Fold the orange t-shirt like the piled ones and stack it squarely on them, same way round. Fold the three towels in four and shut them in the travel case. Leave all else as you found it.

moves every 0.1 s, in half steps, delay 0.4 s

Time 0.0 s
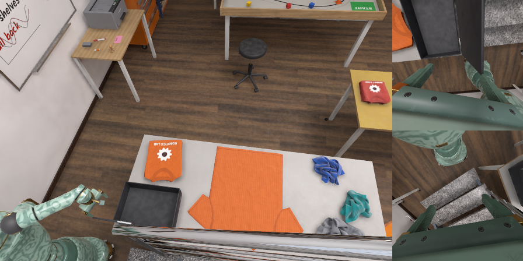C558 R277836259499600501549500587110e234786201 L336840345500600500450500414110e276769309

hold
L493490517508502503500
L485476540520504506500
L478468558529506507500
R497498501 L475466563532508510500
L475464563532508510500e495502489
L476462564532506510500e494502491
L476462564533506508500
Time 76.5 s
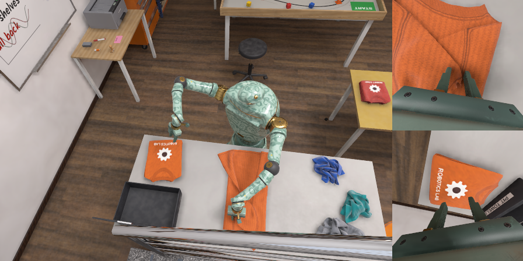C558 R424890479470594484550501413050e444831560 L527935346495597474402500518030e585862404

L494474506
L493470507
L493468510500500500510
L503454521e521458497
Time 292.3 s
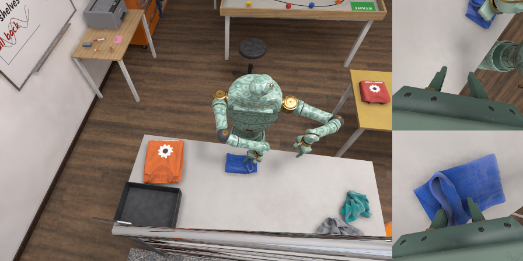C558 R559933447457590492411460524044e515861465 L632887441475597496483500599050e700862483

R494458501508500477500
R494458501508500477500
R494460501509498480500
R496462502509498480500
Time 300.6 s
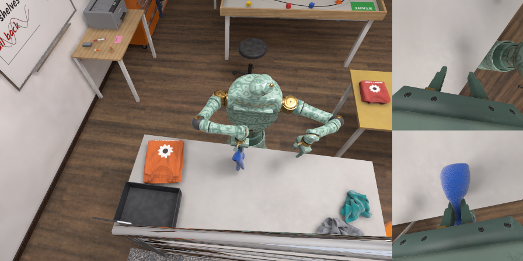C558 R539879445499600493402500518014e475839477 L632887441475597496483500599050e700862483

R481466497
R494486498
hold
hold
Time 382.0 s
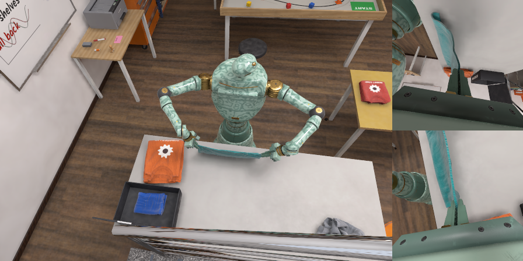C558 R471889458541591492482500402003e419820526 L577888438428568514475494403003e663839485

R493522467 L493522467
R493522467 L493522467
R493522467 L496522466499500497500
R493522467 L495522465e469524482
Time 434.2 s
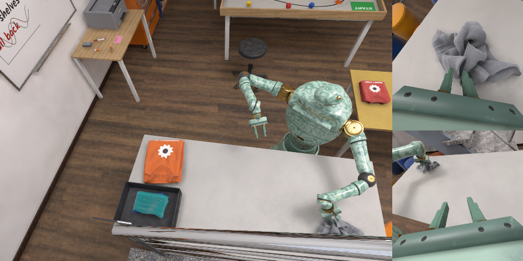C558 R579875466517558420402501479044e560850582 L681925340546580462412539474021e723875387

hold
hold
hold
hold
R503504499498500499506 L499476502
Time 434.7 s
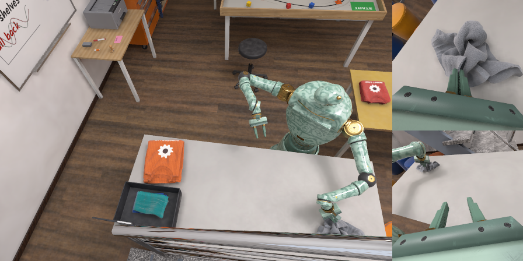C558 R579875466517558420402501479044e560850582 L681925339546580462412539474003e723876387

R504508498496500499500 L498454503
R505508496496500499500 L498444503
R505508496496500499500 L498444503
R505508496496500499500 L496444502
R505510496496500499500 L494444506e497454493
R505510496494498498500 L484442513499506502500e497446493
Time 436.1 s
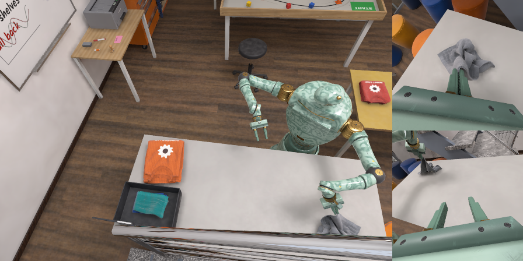C558 R581881464519550416402501478050e560853582 L673895345540580455408536483003e723853385

R504508498 L467440524495516504500e493462507
R504510498496500499500 L467440524497516505500e492462509
R505508496496498499500 L469440525497516505500e489454512
R507508497496498499500 L469440525496516502500
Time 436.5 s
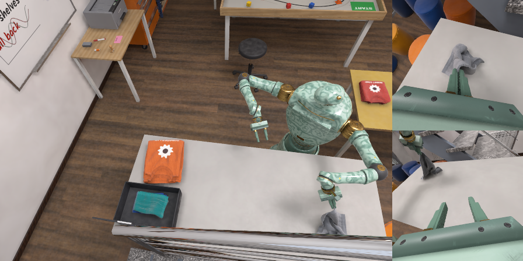C558 R582882463519547414402500479050e560854581 L666882351532579448406533492003e721843386

R505510496496500499500 L469440525496516502500
R505510496494500498500 L467440524497516505500
R505510496494500498500 L466440525497516505500
R505508496496500499500 L460446531495514504500
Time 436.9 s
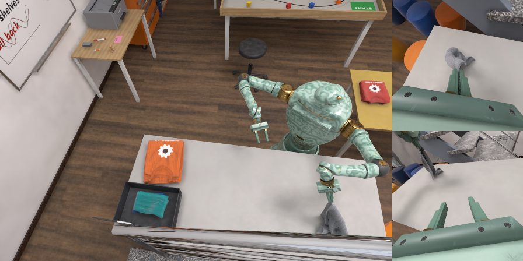C558 R583885462520544413403501478050e560855581 L659870356524578442405530502003e719834388

R505508496496500499500 L454454536495514504500
R504510498496500499500 L452460540495514504500
R505508496496500499500 L450458541495514504500e464476514
R505508496496500499500 L450458541495514504500e462482513
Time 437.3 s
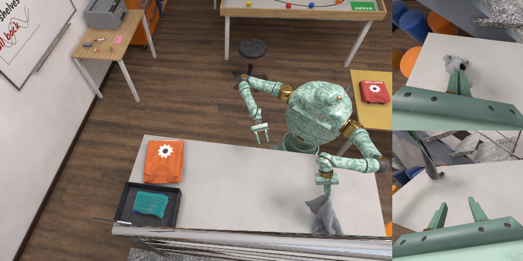C558 R584887461520541411402501478050e559856581 L652857361515577438405528512003e717827390

R505508496496500499500 L450458541497514505500
R504510498496500499500 L450458541497514505500
R507508497494500498500 L450456541495514504500
R507510497494500498500 L450458541496514502500
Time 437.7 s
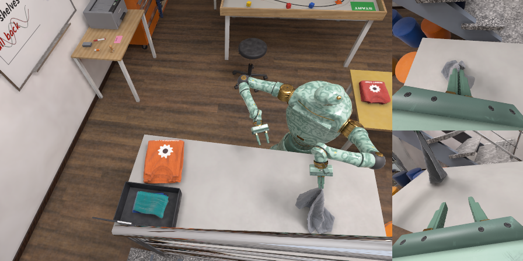C558 R585889460521538410403500478050e559857580 L642849370507575434406526520003e710821394

R505508496 L452458540496514502500
R503508495496500499500 L452458540495514504500
R505510496496500499500 L452458540497514505500
R504510498496500499500 L450458541497514505500
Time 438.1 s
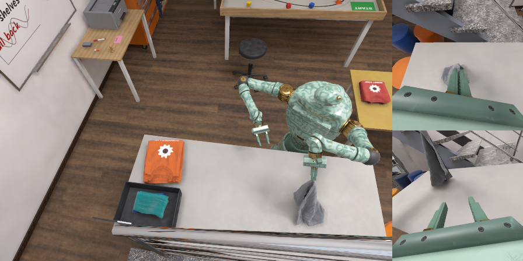C558 R586891459521534408403500478050e559859579 L631840378498573432407525529003e702816398

R504508498494500498500 L450458541495514504500
R505508496 L450458541495514504500
R505510496496500499500 L452458540495514504500
R505508496496500499500 L452458540495514504500
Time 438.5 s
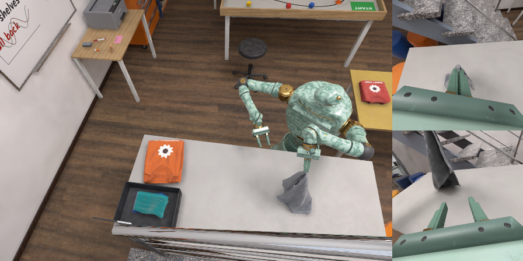C558 R587893458521531407403500478050e558862578 L621831387490572431410523537003e694812403

R504508498496500499500 L453460538495514504500
R503504499 L470474526
hold
hold
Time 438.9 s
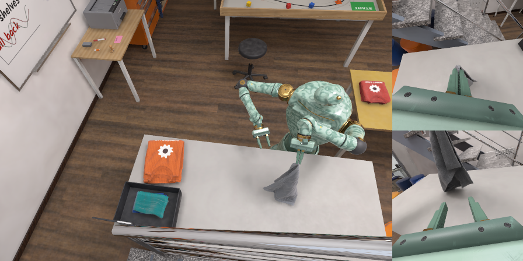C558 R588895457522528406403500478050e559866578 L610823395482569430413523545003e686809410

hold
hold
hold
R502494501e503508502 L502494501e507488504
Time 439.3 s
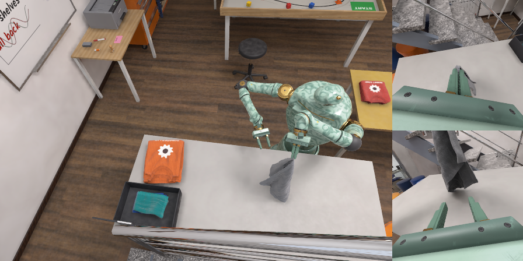C558 R588896457522526406403500478050e559869578 L605819400477567430415522548003e681807414

R503480499e510506507 L503480502499502502500e518462517
R503464502e514496507 L506462506e523440527
R502450504499498502500e516486508 L507446507e519432532
R502446501e514482507 L504444505e513438531
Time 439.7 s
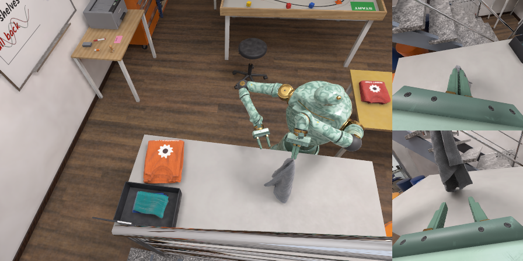C558 R588896457522527406403500478050e559869578 L605819400478568430415522548003e681807414

R500450500e514480504 L500450500e508446524
R500456500e514480504 L498456499e505454518
R500460500e512480503 L500460500e504456515
R500462500e513482502 L500460500e503458514
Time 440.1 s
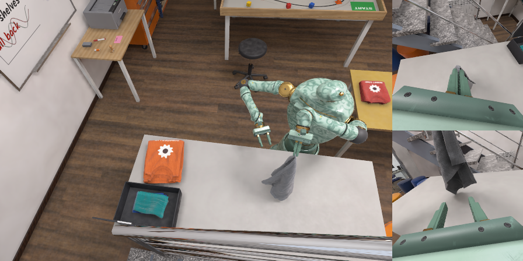C558 R588888457522526406403499477050e561868579 L606810401477567429415522549003e685797419

R500462500e516488501 L501464498500500500500e502460511
R500470500e518492502 L499472497e503464507
R500486500501502498500e517506500 L498486499e501476503
Re512512501 L498498499
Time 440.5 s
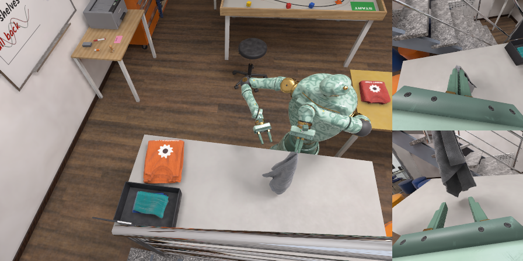C558 R588878457522526406403499477050e564863580 L606801400477567429416522549003e687786424

hold
hold
hold
hold
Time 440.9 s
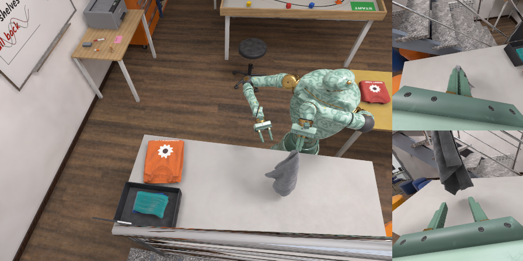C558 R588874457522526406403500477050e567862580 L605796400477567429415522549003e687779425

hold
hold
hold
hold
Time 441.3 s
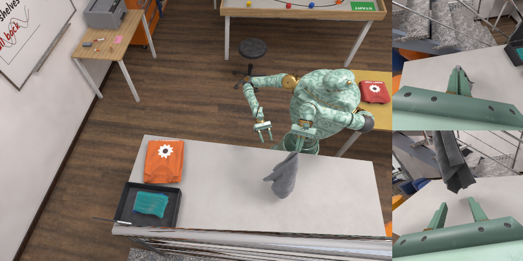C558 R588874457522526406403500478050e568863580 L605796400477567430415522549003e687779425

hold
hold
hold
hold
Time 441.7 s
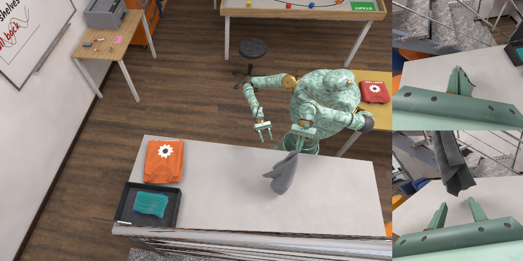C558 R588874457522526406403500478050e568863580 L605796400477567429415522549003e687779425

hold
hold
hold
hold
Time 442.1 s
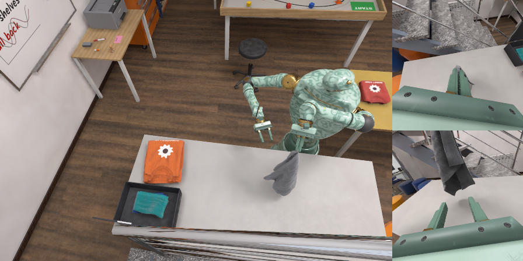C558 R588874457522526406403500478050e568863580 L605796400477567429415522549003e687779425

hold
hold
hold
hold
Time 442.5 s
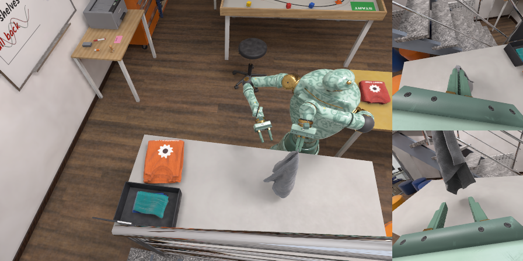C558 R588874457522526406403500478050e568863580 L605796400477567429415522549003e687779425

hold
hold
hold
hold
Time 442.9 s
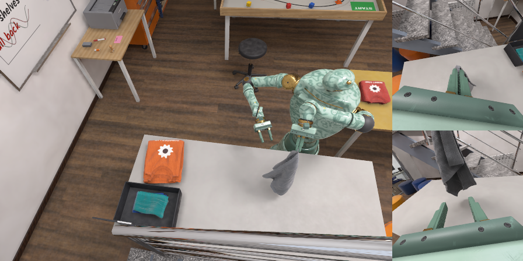C558 R588874457522526406403500478050e568863580 L605796400477567429415522549003e687779425

hold
hold
hold
hold
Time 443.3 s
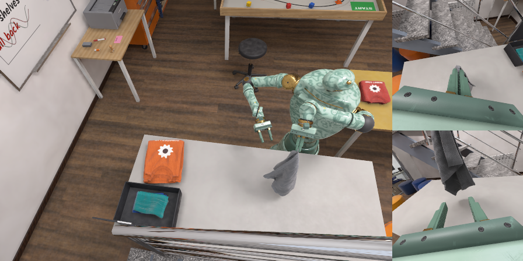C558 R588874457522526406403500478050e568863580 L605796400477567429415522549003e687779425

hold
hold
L502498501502490508500
L500498500503478517500
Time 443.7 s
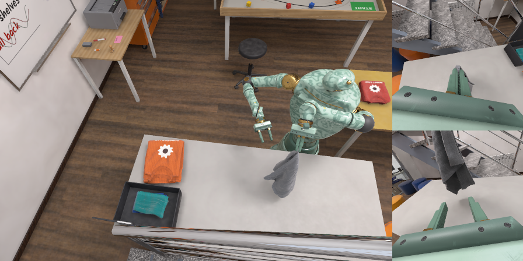C558 R588874457522526406403500478050e568863580 L605796400477567429415522549003e687779425

L499498502505474521500
L499498502505474521500
L500496500504474522500
L500498500503474521500
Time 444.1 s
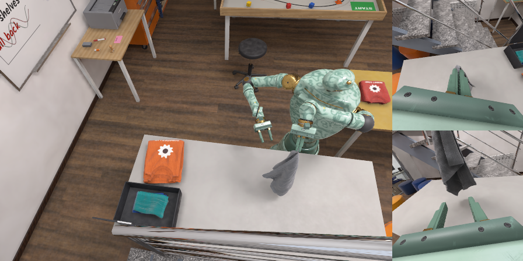C558 R588874457522526406403500478050e568863580 L605796399478567429412518544003e687779426

L500498500503474521500
L500498500504474522500
L500498500505474521500
L502498501504472519500
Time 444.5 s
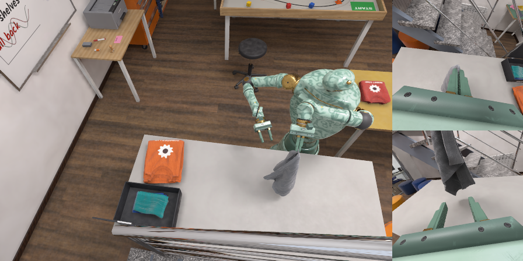C558 R588874457522526406403500478050e568863580 L605796399482566428404503527003e685777429

L502498501503472521500
L500498500503474521500
L501498498505474521500
L500498500504476519500
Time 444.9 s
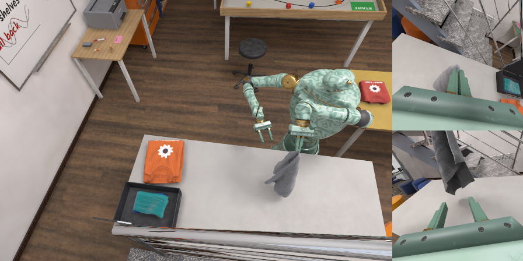C558 R588874457522526406403500478050e568863580 L605796399486567427401488508003e683776432

L500498500501484513500
hold
hold
hold
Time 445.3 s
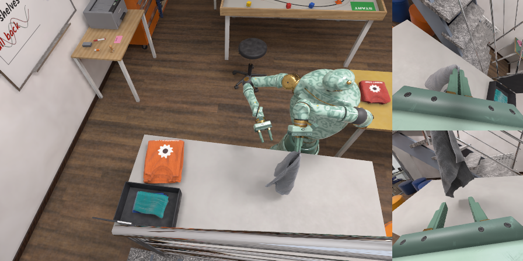C558 R588874457522526406403500478050e568863580 L605796399490567427404473488003e681776435

hold
hold
L503498499
hold
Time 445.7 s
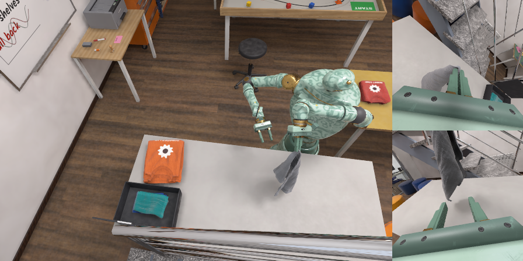C558 R588874457522526406403500478050e568863580 L604796399491567426406470484003e680776437

hold
hold
hold
B501497502
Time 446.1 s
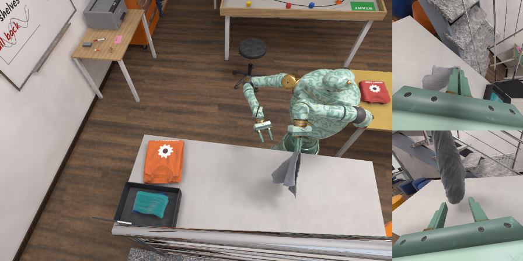C558 R588874457522526406403500478050e568863580 L604796399491567426406470484003e680776436

B502492504
R500500500 B502486508
B503480511
L498498503 B505475514
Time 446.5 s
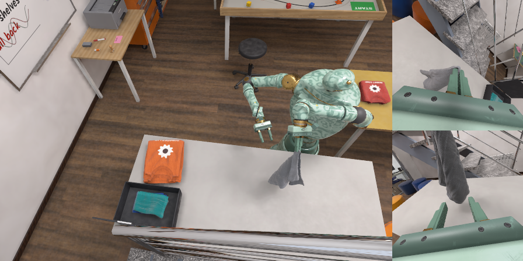C558 R588874457522526406403500478050e568863580 L605796399491567426406470484003e680776436

B507470517
B508465520
B508459522
B509455524
